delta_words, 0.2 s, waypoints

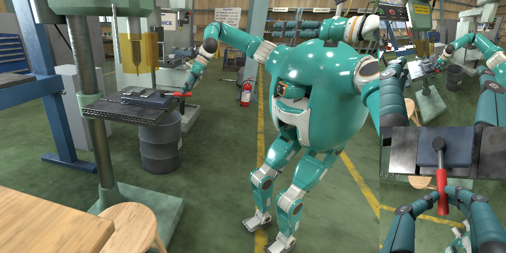R -16 289 960, -47 87 -15, 14 24 96, 11, tips 0 -15 144, 12 11 145, -12 16 146. L 303 12 687, -67 7 74, 74 5 67, 126, tips 0 75 145, 12 -74 147, -12 -74 147. Camera 1241, 1 44 90, 100 -3 0

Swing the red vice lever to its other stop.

R left 4 down 3 near 17 tipnear 3 cw 8 tipright 1 close 10t500511495i500493498m500484494 L left 1
